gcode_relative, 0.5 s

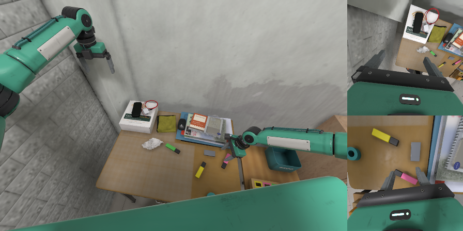R 431 -353 94, 4 35 -94, 99 -12 0, 59. L 772 246 474, 1 1 -100, -20 -98 -1, 110. Base. Head -8 50. Camera 132 -13 859, 63 -9 -77, -15 -99 0

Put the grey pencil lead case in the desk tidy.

T1 G91 G1 X41.7 Y20.4 Z-12.3 A8.4 B-1.1 C-9.5 S58.9
